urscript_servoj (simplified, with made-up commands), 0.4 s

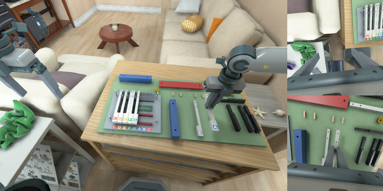R joints 103 52 -113 121 -90 75 -112, 511 -269 85, 1 0 -100, 0 -100 0, 12. L joints 114 78 -95 133 -74 100 -125, 395 399 236, 0 0 -100, 0 -100 0, 128. Torso joints 666. Base. Camera 130 7 587, 64 6 -77, 9 -100 0
right: servoj([1.7923, 0.9058, -1.9700, 2.1187, -1.5780, 1.3076, -1.9586])
right: rq_move(232)
left: servoj([1.9911, 1.3675, -1.6583, 2.3133, -1.2871, 1.7502, -2.1731])
left: rq_move(0)
set_torso([0.666])
set_base([0.000, 0.000, 0.0000])

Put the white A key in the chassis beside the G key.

right: servoj([1.8051, 0.6571, -1.9094, 2.0786, -1.5055, 1.3142, -1.7647])
right: rq_move(238)
left: servoj([1.9925, 1.3677, -1.6573, 2.3130, -1.2853, 1.7514, -2.1730])
set_base([0.000, 0.000, -0.0005])
